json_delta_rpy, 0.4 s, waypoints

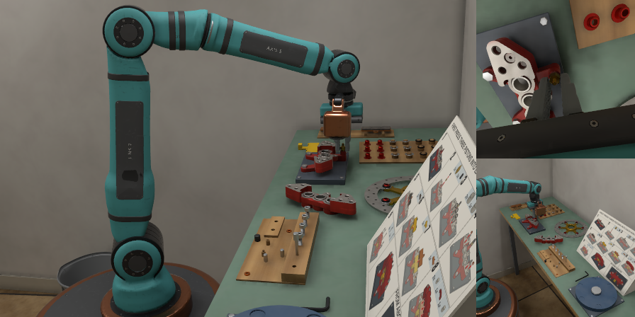R 638 171 61, 1 0 -100, 99 -15 1, 15. Camera 550 -1178 505, -15 94 -32, 99 12 -9

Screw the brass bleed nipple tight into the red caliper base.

{"arm": {"position": {"x": -0.5, "y": 15.7, "z": -0.4}, "rotation": {"roll": -0.1, "pitch": 0.3, "yaw": 0.1}}}
